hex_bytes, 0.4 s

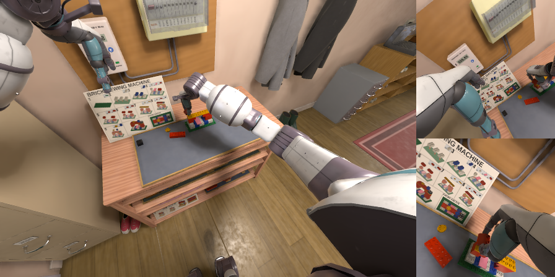R -120 578 672, 0 100 1, -41 -1 91, 11, tips 22 37 152, 28 81 154, 9 55 79. L -324 248 457, 0 100 0, 33 0 -94, 119, tips 22 14 152, 30 -130 154, 6 -130 154. Camera 1497, 0 78 62, 100 0 0

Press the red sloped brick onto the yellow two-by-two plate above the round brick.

75D7F588080A8017E3FFF8008008008008008008008008007FD8018008008007FF000800800800800800800800800800
